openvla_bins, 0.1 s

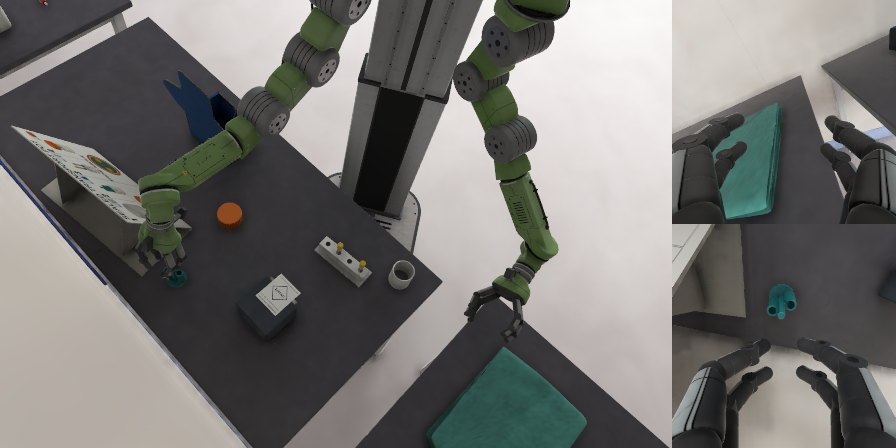R -435 100 1281, -23 67 70, 88 45 -15, 28, tips 18 -22 146, 18 22 147, -18 22 147, -18 -22 146. L 388 257 1317, -60 77 -21, -69 -36 63, 89, tips 18 53 146, 18 -52 147, -18 -52 147, -18 52 147. Base. Camera 1372, 9 -45 -89

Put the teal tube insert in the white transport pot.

128 130 137 128 128 128 57 128 128 128 128 128 128 128 128 128 128 128 128 128 128 128 128 128 128 181 128 128 128 128 128 128 128 128 128 128 128 128 128 128 128
